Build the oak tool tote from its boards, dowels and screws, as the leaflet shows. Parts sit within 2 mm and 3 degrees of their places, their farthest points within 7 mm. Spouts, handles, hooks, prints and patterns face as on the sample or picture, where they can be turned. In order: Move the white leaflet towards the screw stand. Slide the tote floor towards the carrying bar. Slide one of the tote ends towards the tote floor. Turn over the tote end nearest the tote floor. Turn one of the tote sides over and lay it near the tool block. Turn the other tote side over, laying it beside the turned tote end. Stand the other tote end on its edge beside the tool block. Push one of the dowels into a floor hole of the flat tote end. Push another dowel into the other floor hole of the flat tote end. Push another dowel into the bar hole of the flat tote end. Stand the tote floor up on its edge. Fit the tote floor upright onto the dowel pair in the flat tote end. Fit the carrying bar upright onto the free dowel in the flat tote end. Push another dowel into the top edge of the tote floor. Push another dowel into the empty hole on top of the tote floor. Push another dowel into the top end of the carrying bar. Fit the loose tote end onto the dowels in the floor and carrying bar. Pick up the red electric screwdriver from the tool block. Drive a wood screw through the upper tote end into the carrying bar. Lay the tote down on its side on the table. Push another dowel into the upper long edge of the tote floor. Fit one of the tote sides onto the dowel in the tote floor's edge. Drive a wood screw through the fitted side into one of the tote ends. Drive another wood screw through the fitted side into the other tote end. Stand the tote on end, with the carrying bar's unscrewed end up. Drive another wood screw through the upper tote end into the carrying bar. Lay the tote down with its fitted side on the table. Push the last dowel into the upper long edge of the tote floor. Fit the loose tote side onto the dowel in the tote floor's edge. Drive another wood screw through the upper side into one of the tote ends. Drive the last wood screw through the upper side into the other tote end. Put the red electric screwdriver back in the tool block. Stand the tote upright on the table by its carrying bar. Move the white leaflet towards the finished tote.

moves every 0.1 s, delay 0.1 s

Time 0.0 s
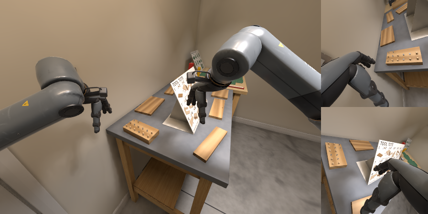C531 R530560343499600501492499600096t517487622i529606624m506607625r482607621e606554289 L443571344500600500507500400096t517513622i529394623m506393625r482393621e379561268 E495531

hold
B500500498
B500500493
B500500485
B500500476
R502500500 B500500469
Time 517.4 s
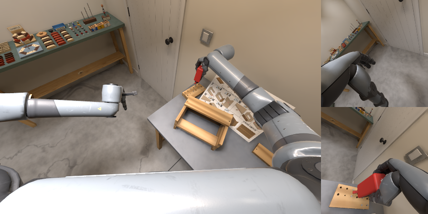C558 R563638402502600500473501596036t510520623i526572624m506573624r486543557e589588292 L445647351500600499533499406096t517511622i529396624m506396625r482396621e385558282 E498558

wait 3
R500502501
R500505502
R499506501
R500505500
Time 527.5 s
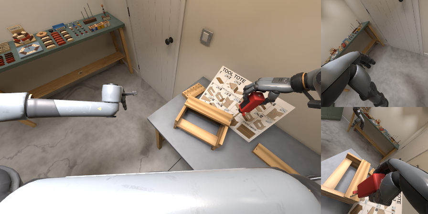C558 R597608324502600501426500567036t509519623i526571624m506573624r486543557e617584224 L445647351500600500533499406096t517511622i529396624m506396625r482396621e385558283 E498558

R503500502
hold
hold
R498498499
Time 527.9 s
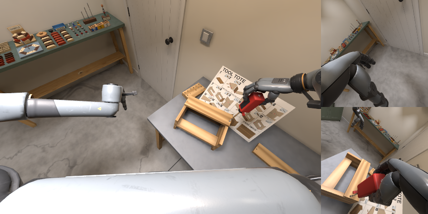C558 R598609325501600501426500567036t509519623i526571624m506573624r486543557e616585225 L445647351500600499533499406096t517511622i529396624m506396625r482396621e385558282 E498558

R497498498
R497499498
hold
hold
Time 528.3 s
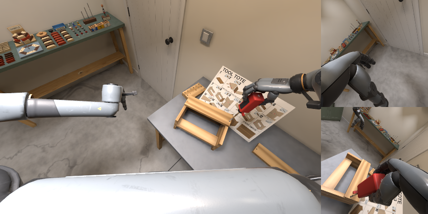C558 R597609324501600501426500567036t509519623i526571624m506573624r486543557e617585224 L445647351500600500533499406096t517511622i529396624m506396625r482396621e385558283 E498558

hold
hold
hold
hold
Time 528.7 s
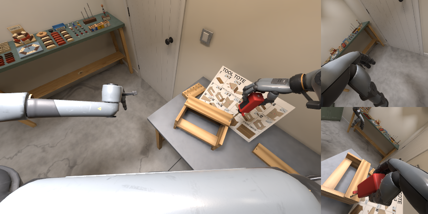C558 R597609324501600501426500567036t509519623i526571624m506573624r486543557e616585224 L445647351500600499533499406096t517511622i529396624m506396625r482396621e385558282 E498558

hold
hold
hold
R501498500
R503498501501500499500
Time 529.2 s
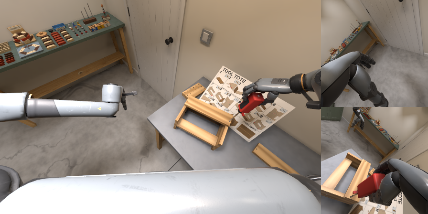C558 R597609324501600501426500567036t509519623i526571624m506573624r486543557e616585224 L445647351500600500533499406096t517511622i529396624m506396625r482396621e385558282 E498558

hold
hold
R498499498
R497499497
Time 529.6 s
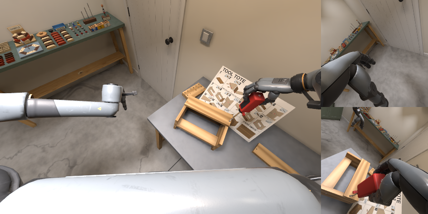C558 R598609325502600502426500567036t509519623i526571624m506573624r486543557e616585224 L445647351500600499533499406096t517511622i529396624m506396625r482396621e385558282 E498558

hold
hold
hold
hold
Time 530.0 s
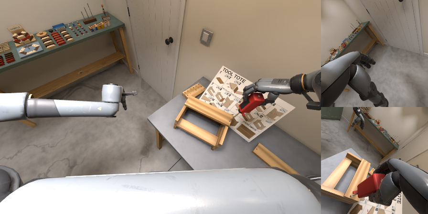C558 R598609324502600502426500567036t509519623i526571624m506573624r486543557e616585224 L445647351500600500533499406096t517511622i529396624m506396625r482396621e385558283 E498558

hold
hold
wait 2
R500499501499500500500
R501499502
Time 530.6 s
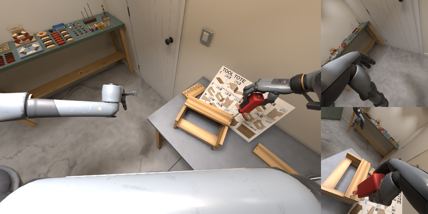C558 R598609324502600502426500567036t509519623i526571624m506573624r486543557e616585224 L445647351500600500533499406096t517511622i529396624m506396625r482396621e385558283 E498558

R502499502
hold
R499499499
R497499497
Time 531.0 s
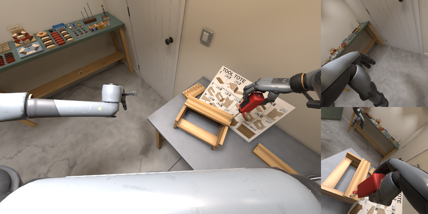C558 R598609325502600501426500567036t509519623i526571624m506573624r486543557e617584225 L445647351500600499533499406096t517511622i529396624m506396625r482396621e385558282 E498558

Rt511543485m500478490
R498498499
hold
hold
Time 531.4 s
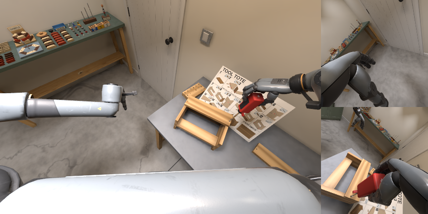C558 R597609324502600501426500567036t511519623i526571624m506573624r486543557e617585224 L445647351500600500533499406096t517511622i529396624m506396625r482396621e385558283 E498558

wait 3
Rt508543484
hold
hold
R500503499
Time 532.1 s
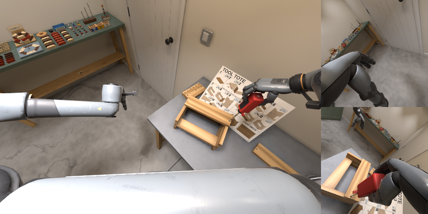C558 R597609324502600501426500567036t510519623i526571624m506573624r486543557e617585224 L445647351500600500533499406096t517511622i529396624m506396625r482396621e385558283 E498558

R500506499
R500508499
R499510499
R500512499
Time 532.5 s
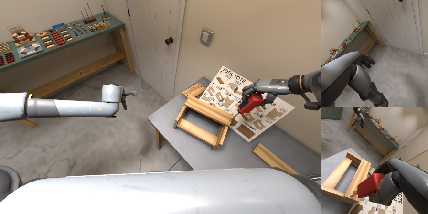C558 R597610325502600502426500567036t509519623i526571624m506573624r486543557e617585224 L446647352500600500533500406096t517511622i529396624m506396625r482396621e386558283 E498558

hold
R502511500t512543483m500480493
hold
hold
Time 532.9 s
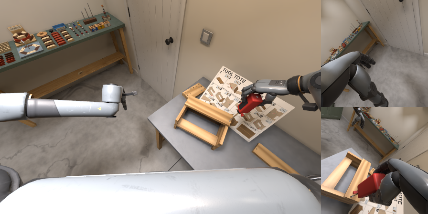C558 R597611325502600503426500567036t510519623i526571624m506573624r486543557e617585224 L446647352500600500533500406096t517511622i529396624m506396625r482396621e386558283 E498558

R502511499
hold
hold
R502512500
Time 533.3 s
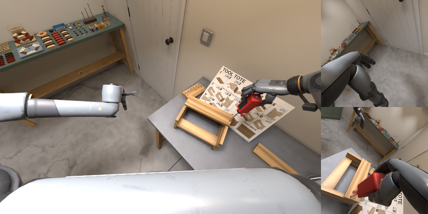C558 R597611325502600503426499567036t511520623i526572624m506573624r486543557e617586224 L446647352500600500533500406096t517511622i529396624m506396625r482396621e386558283 E498558

hold
R502512499
hold
R502513499
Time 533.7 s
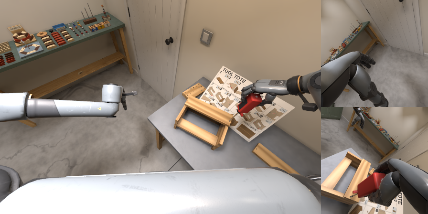C558 R597611325502600503426499567036t511520623i526572624m506573624r486543557e617586225 L446647352500600500533500406096t517511622i529396624m506396625r482396621e386558283 E498558

hold
hold
hold
R503514500
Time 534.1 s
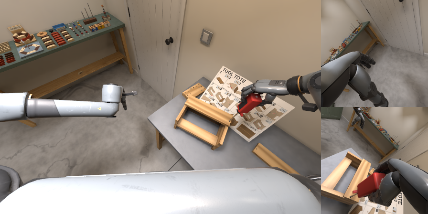C558 R597611325502600503426499567036t511520622i526572624m506573624r486543557e617586225 L446647352500600500533500406096t517511622i529396624m506396625r482396621e386558283 E498558

hold
hold
hold
R503515499
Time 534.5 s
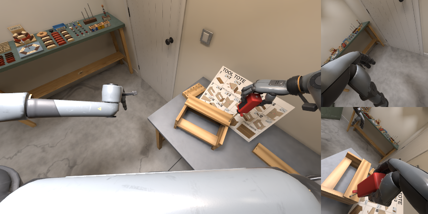C558 R597611325502600503426499567036t511520623i526572624m506573624r486543557e617586225 L446647352501600500533500406096t517511622i529396624m506396625r482396621e386558283 E498558

hold
hold
hold
hold
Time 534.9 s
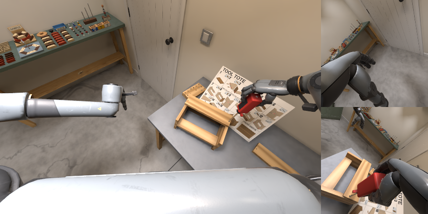C558 R597611325502600503425499567036t511520623i526572624m506573624r486543557e617586225 L446647352501600500533500406096t517511622i529396624m506396625r482396621e386558284 E498558

R503516500
hold
hold
hold
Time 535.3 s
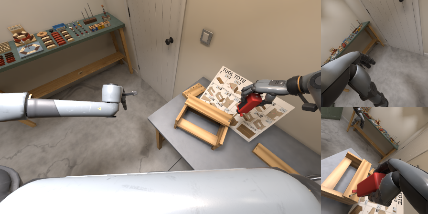C558 R597611325502600503425499567036t511520623i526572624m506573624r486543557e617586225 L446647352501600500533500406096t517511622i529396624m506396625r482396621e386558284 E498558

hold
R503517500
hold
hold
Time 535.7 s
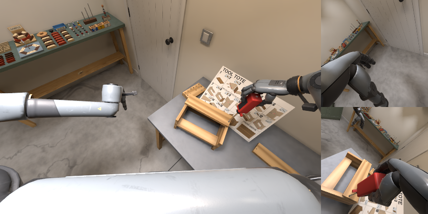C558 R597611325502600503425499567036t512520622i526572624m506573624r486543557e617586225 L446647352501600500533500406096t517511622i529396624m506396625r482396621e386558284 E498558

hold
hold
hold
hold
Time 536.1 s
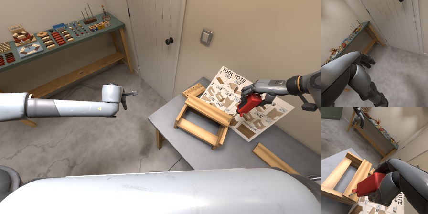C558 R598611325502600503426499567036t512520623i526572624m506573624r486543557e617586225 L446647352501600500533500406096t517511622i529396624m506396625r482396621e386558284 E498558

R503516499
R503513499
R503509499
R503505500
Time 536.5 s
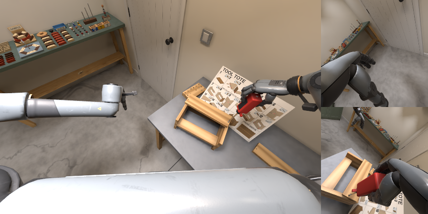C558 R597611325501600503426499567036t512520623i526572624m506573624r486543557e617586225 L446647352501600500533500406096t517511622i529396624m506396625r482396621e386558284 E498558

R502501500
R501497500
R500494499
R500494499
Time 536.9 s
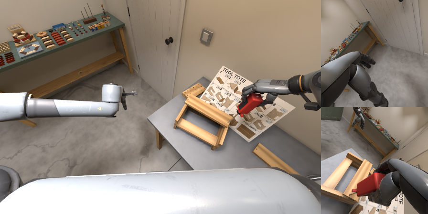C558 R597610324501600501426500567036t513520623i526573624m506573624r486543557e616585224 L445647351500600499533499406096t517511622i529396624m506396625r482396621e385558282 E498558

hold
hold
hold
hold
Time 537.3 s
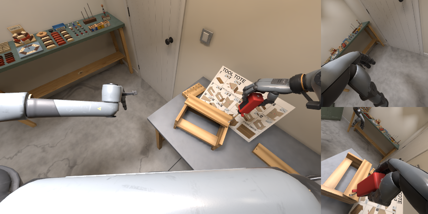C558 R597609324501600501426500567036t513520623i526573624m506573624r486543557e616585224 L445646352500600500533499406096t517511622i529396624m506396625r482396621e385558283 E498558

hold
R500499500
hold
hold
R501499501
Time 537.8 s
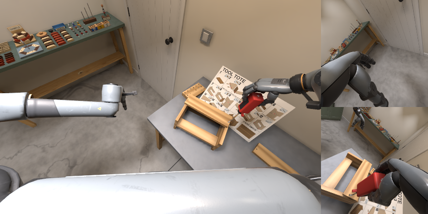C558 R597609324501600501426500567036t513520623i526573624m506573624r486543557e616585224 L445647351500600500533499406096t517511622i529396624m506396625r482396621e385558282 E498558

R503499503
R503499502
hold
R498499498
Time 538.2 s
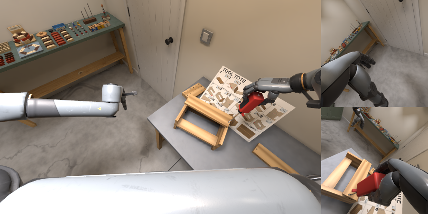C558 R598609325501600501426500567036t513520623i526573624m506573624r486543557e617585225 L445647351500600499533499406096t517511622i529396624m506396625r482396621e385558282 E498558

R496499497
hold
Rt507542484
hold
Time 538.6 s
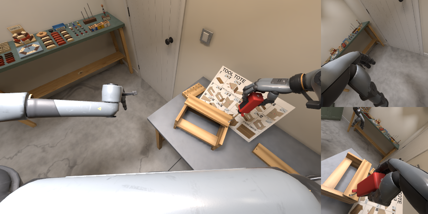C558 R597609324502600501426500567036t513520623i526573624m506573624r486543557e617585225 L445647351500600500533499406096t517511622i529396624m506396625r482396621e385558283 E498558

hold
hold
hold
hold
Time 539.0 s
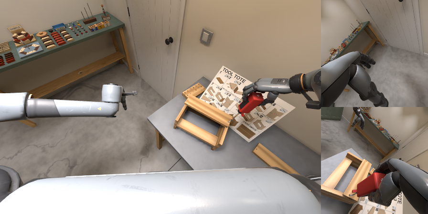C558 R597609324501600501426500567036t512520623i526573624m506573624r486543557e616585224 L445647351500600499533499406096t517511622i529396624m506396625r482396621e385558282 E498558

hold
hold
R502499501
R503499502
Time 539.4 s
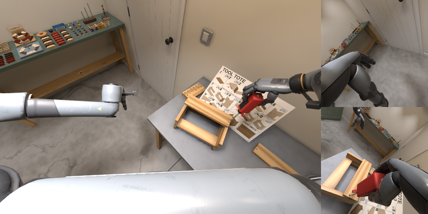C558 R597609324502600501426500567036t512520623i526573624m506573624r486543557e616585224 L445647351500600500533499406096t517511622i529396624m506396625r482396621e385558282 E498558

R502498501
hold
R498498498
R497499497
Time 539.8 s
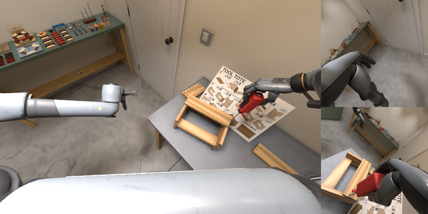C558 R598609325501600501426500567036t512520623i526573624m506573624r486543557e617585225 L445647351500600499533499406096t517511622i529396624m506396625r482396621e385558282 E498558

hold
R499499499
hold
hold
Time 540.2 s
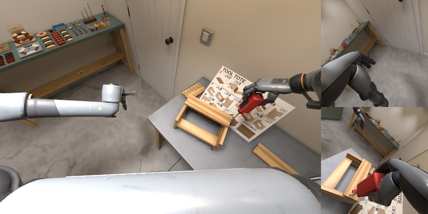C558 R598609324502600501426500567036t512520623i526573624m506573624r486543557e616585224 L445647351500600500533499406096t517511622i529396624m506396625r482396621e385558283 E498558

hold
hold
hold
hold
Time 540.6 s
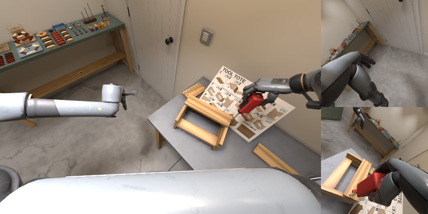C558 R597609324501600501426500567036t512520623i526573624m506573624r486543557e616585224 L445647351500600499533499406096t517511622i529396624m506396625r482396621e385558282 E498558

hold
R501499501
R502499502
hold
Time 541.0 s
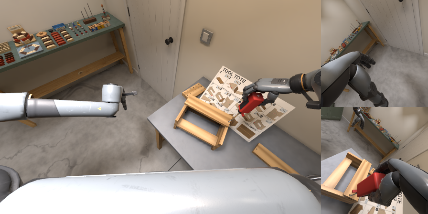C558 R598609324502600501426500567036t512520623i526573624m506573624r486543557e616585225 L445647351500600500533499406096t517511622i529396624m506396625r482396621e385558283 E498558

R500498500
R498498498
R497498497
hold
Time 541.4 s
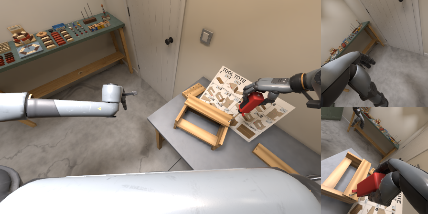C558 R598609325501600501426500567036t512520623i526573624m506573624r486543557e616585225 L445647351500600499533499406096t517511622i529396624m506396625r482396621e385558282 E498558

R499499499
hold
hold
hold
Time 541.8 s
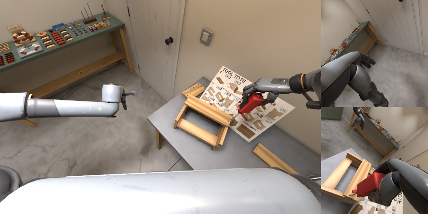C558 R597609324502600501426500567036t512520623i526573624m506573624r486543557e616585224 L445647351500600500533499406096t517511622i529396624m506396625r482396621e385558283 E498558

hold
hold
hold
hold
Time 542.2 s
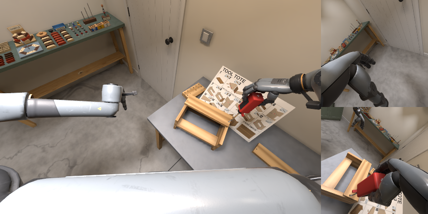C558 R597609324502600501426500567036t512520623i526573624m506573624r486543557e616585224 L445647351500600499533499406096t517511622i529396624m506396625r482396621e385558282 E498558

hold
R498502499
R497505498
R496507497
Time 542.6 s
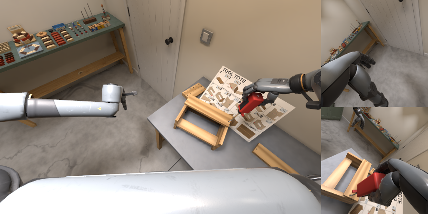C558 R597610324502600501426500567036t512520623i526573624m506573624r486543557e616585224 L445647351500600499533499406096t517511622i529396624m506396625r482396621e385558282 E498558

R497507497
R498509497t509542484m500479491
R499511498
hold
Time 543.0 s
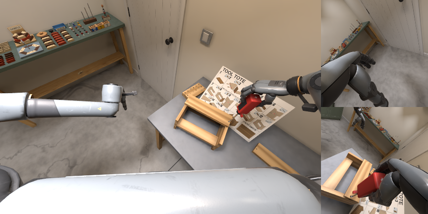C558 R596611324502600502426500567036t511520622i526572624m506573624r486543557e616586224 L446647352500600500533500406096t517511622i529396624m506396625r482396621e386558283 E498558

hold
R502511500
hold
hold
